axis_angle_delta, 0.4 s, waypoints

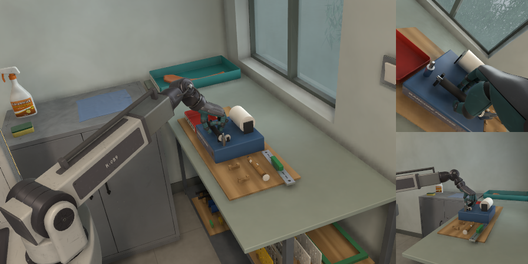R 650 338 92, 0 0 -100, 100 -1 0, 28, tips 15 26 122, 23 69 123, 6 69 123, -9 31 78, -18 32 69. Camera 218 -816 787, 26 83 -49, 93 -36 -11

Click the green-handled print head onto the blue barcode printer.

position: 0.2 -0.4 4.2; gripper: 3.3; thumb: 0.0 -0.3 0.0; index: 0.0 0.2 0.0; middle: 0.1 0.2 0.0; little: 0.0 0.0 0.1
